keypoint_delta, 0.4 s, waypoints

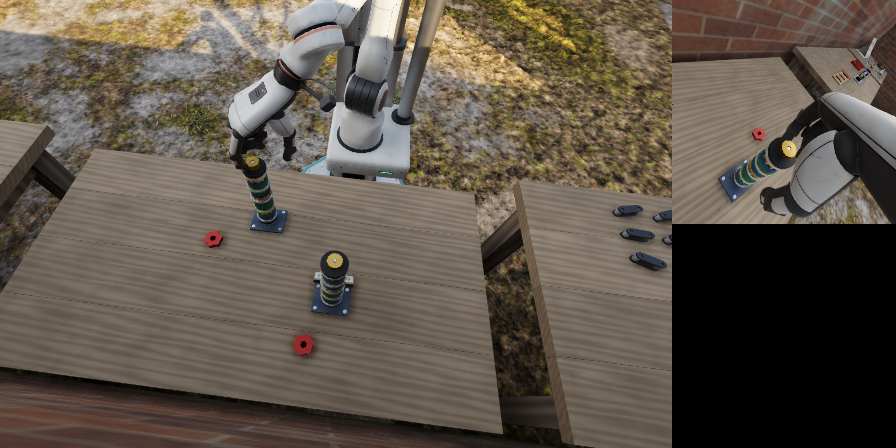R -141 574 492, 0 100 0, -94 0 -33, 52, tips 22 16 177, 24 118 178, 8 62 105, -14 57 94, -30 55 84. Base. Camera 853, 3 87 49, 100 -4 0

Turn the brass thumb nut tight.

R500501504485499494515499501t500500500i501487500m500500500r500500500l500500500 B499500499
